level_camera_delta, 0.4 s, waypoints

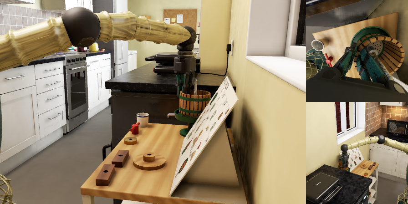R 134 226 1192, 0 100 0, 76 0 -65, 13. Camera 400, 0 22 98, 100 -1 0

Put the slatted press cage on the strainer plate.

R500507500500500499494
